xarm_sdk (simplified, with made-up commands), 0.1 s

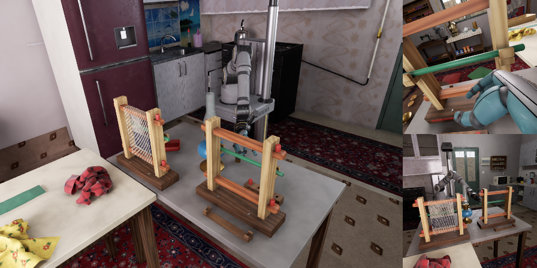R 529 445 964, 20 84 -51, 95 -30 -12, 18, tips 13 18 105, 12 60 106, 5 37 63. Base. Camera 1285 913 1532, -64 -61 -47, -67 74 -4
arm.set_servo_cartesian([528.9, 444.5, 964.1, -166.7, -58.7, 61.1])
arm.set_gripper_position(189)
arm.move_thumb(12.8, 18.1, 104.5)
arm.move_index(12.2, 60.4, 105.6)
arm.move_middle(5.4, 36.7, 62.6)
base.move(0.0, 0.0, 0.0)

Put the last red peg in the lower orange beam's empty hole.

arm.set_servo_cartesian([528.1, 447.6, 904.7, -166.5, -59.1, 58.9])
arm.move_thumb(12.9, 18.0, 104.5)
arm.move_index(12.2, 60.2, 105.6)
arm.move_middle(5.4, 36.0, 62.2)
base.move(0.0, 0.1, 0.0)
